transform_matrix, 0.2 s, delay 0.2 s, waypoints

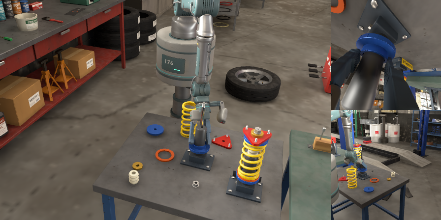R 537 376 110, 53 42 -73, -62 79 0, 61. Base. Camera 1631 728 972, -76 -39 -53, -48 88 3
matrix: -0.576 -0.619 0.534 0.537 -0.456 0.785 0.418 0.376 -0.678 -0.003 -0.735 0.110; gripper: 0.061
base: 0.000 0.000 0.000

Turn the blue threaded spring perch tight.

matrix: -0.729 -0.085 0.679 0.555 -0.065 0.996 0.055 0.381 -0.682 -0.005 -0.732 0.110; gripper: 0.052
base: -0.001 0.000 0.000
